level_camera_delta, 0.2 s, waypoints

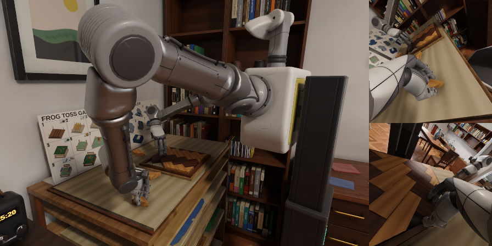R -125 392 1030, 1 100 -3, 33 -3 -94, 54, tips 13 15 134, 26 86 135, 7 86 135, -11 44 66. L -150 414 619, 1 100 3, -22 4 -97, 20, tips 16 -33 134, 26 -70 135, 7 -69 135, -11 -44 69. Base. Camera 449, 0 22 98, 100 -1 0

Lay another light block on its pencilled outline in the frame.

R501479500500499500499t500501500i500500500m500500500r500500504 L500478500500500500485t501488497i499507498m500506498r500500495 B500500500
